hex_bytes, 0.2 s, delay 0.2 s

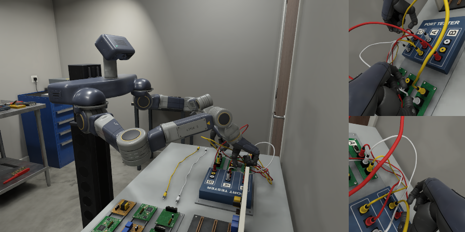R 262 410 777, 0 100 -1, 99 0 16, 7, tips 18 31 108, 18 62 108, 7 43 70, -10 41 62, -22 39 56. L 205 422 972, 1 100 1, -65 0 76, 8, tips 17 -31 107, 18 -63 108, 6 -44 71, -10 -42 62, -22 -40 56. Base. Camera 508, 0 26 97, 100 0 0

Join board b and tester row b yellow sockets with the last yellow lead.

7E25B176E8446E888FE438008008008008008008008008008007FF80E80080080077497977E7BD6EA73FE7E800800800800800800800800800800800811800800800800800800
